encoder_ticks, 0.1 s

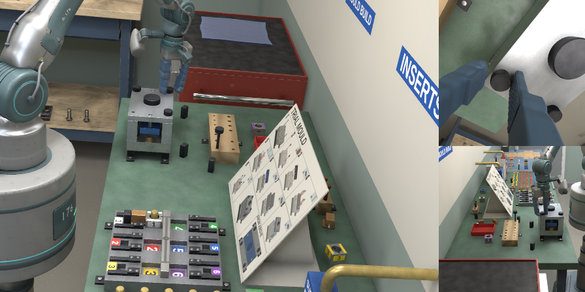R joints -63 36 96 3 52 -65, 279 504 156, -7 -4 -100, -82 -57 8, 32. Torso joints 276. Base. Camera 658 -1260 967, -10 87 -48, 98 17 11
1336,2456,3142,2085,2636,1314,32,276,0,0,2048

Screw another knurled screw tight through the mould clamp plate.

1331,2460,3137,2046,2646,1008,32,276,0,0,2048
